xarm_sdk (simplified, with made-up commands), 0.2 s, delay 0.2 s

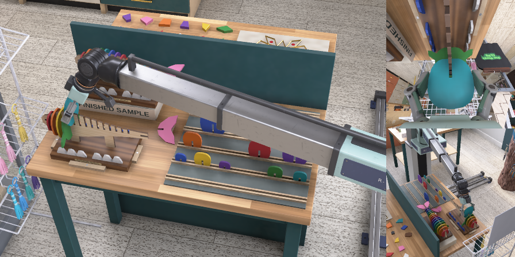R 1155 -235 154, 47 0 -88, 0 100 0, 87. Base. Camera 412 955 1384, 20 -68 -70, -97 -25 -4
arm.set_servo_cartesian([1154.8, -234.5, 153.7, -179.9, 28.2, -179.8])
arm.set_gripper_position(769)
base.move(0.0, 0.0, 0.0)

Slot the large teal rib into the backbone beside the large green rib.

arm.set_servo_cartesian([1152.6, -234.4, 130.6, -180.0, 28.1, -179.8])
arm.set_gripper_position(683)
base.move(0.0, -0.1, 0.0)
